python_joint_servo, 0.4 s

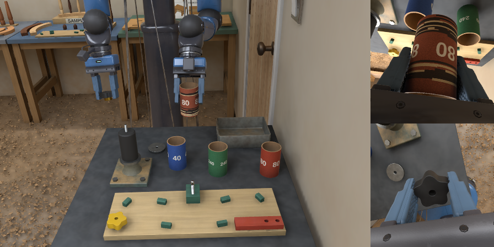R joints -15 -1 112 0 -97 -158, 460 -116 196, 24 7 -97, -12 -99 -10, 44. L joints -11 -5 111 -4 -71 7, 522 146 202, 58 -4 -82, 7 100 0, 59. Torso joints 832. Base. Camera 1460 193 640, -87 -6 -48, -4 100 -4
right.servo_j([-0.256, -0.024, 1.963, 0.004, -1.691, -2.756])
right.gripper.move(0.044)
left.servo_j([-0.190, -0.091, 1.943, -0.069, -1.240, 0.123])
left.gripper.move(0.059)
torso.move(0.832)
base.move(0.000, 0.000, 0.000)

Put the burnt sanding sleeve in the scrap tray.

right.gripper.move(0.032)
left.servo_j([0.013, -0.248, 2.013, -0.052, -1.156, 0.096])
left.gripper.move(0.044)
